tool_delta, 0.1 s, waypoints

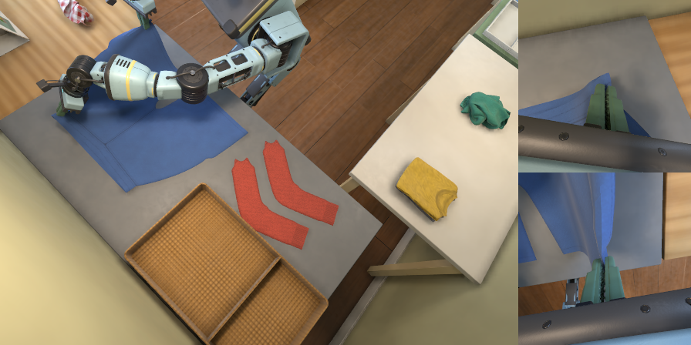R -289 855 854, 0 100 0, -76 0 65, 4. L -530 933 526, -60 77 -22, -33 1 94, 3. Base. Camera 1041, 13 93 34, 99 -14 0

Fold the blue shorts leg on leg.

R504469475501500499496 L503488487501500499499 B501500500
